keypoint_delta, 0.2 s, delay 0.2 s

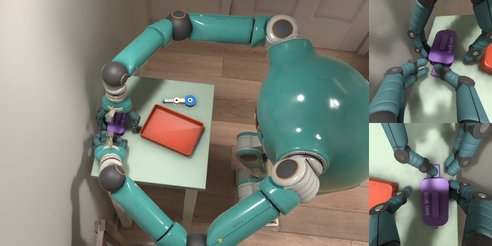R -172 1235 597, -4 98 -20, -99 -1 17, 77, tips 0 -48 145, 12 46 147, -12 46 147. L -200 1232 554, -18 59 79, 98 19 8, 14, tips 0 16 146, 12 -15 146, -12 -15 146. Base. Camera 2059, 3 90 44, 100 -3 0

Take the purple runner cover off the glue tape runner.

R500500500492500501508500498t500504500i500498499m500498499 L500510499t500500500i500499500m500499500 B500500500
